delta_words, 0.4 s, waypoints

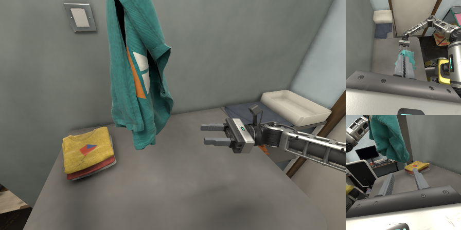R 103 305 327, -100 -3 -1, -1 0 100, 50. L -99 -100 284, 70 70 13, 1 17 -99, 3. Base. Head 0 35. Camera 1308, 0 58 81, 100 0 0

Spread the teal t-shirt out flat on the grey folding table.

R left 57 down 9 away 12 tipleft 11 L right 0 tipaway 0 close 2
